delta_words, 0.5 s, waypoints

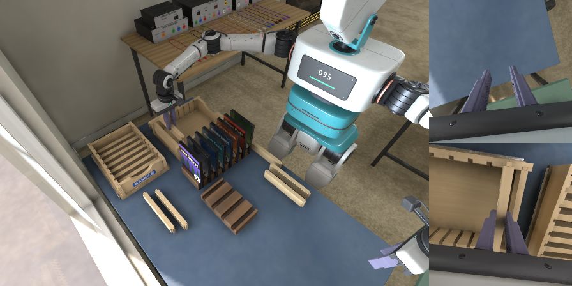R -207 808 786, -2 100 3, -75 0 -66, 17. L 430 685 180, -6 99 11, 87 0 50, 38. Base. Camera 1693, -1 77 64, 100 1 0

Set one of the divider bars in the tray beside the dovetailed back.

R left 1 down 13 away 1 tipnear 2 tipright 1 close 17 L right 0 B500500500
